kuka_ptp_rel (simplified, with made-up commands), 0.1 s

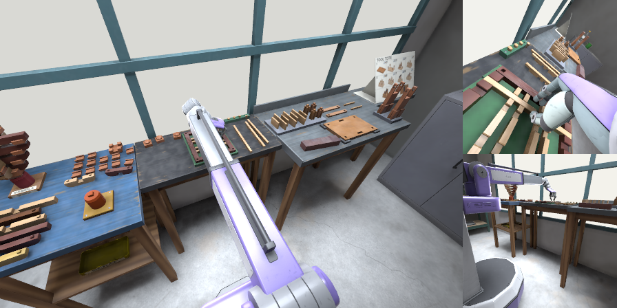R joints 1 95 254 -39 -92 87, 802 -125 869, 3 -3 -100, 0 -100 3, 19, tips 15 30 122, 24 64 123, 6 65 123, -8 31 78, -18 32 70. Torso joints 502. Base. Camera 32 137 1487, 67 -30 -68, -41 -91 0

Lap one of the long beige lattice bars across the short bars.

PTP_REL {A1 0.46, A2 0.07, A3 1.8, A4 0.40, A5 -0.31, A6 -0.77}
GRIP(19.6)
